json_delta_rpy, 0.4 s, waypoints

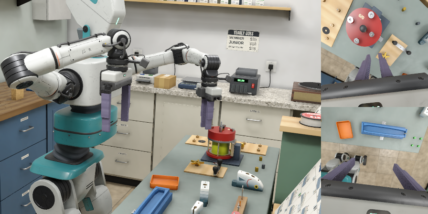R 320 -340 271, 0 0 -100, 0 -100 0, 128. L 496 169 159, 0 -1 -100, 69 -73 1, 26. Base. Camera 877 -1585 654, -31 92 -23, 94 33 5

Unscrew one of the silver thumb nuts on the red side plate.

{"right": {"position": {"x": -0.3, "y": 0.9, "z": 0.8}, "rotation": {"roll": 0.3, "pitch": -0.1, "yaw": 0.0}}, "left": {"position": {"x": 5.7, "y": 60.1, "z": 10.0}, "rotation": {"roll": 0.7, "pitch": 0.1, "yaw": -45.8}}, "base": {"forward": -0.1, "left": 0.1, "turn_left": 0.0}}
